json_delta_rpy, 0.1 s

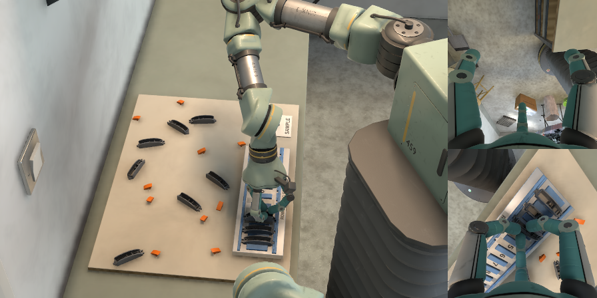R 326 -197 871, 2 27 -96, 97 -22 -4, 12, tips 0 -12 131, 15 7 133, -13 4 132. L 522 292 1106, 0 0 -100, 0 -100 0, 142, tips 0 82 147, 71 -41 147, -71 -41 147. Base. Camera 722 750 2113, -21 -67 -71, -95 31 -1

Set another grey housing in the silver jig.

{"right": {"position": {"x": -0.1, "y": -0.3, "z": -1.1}, "grip": 0.00}}
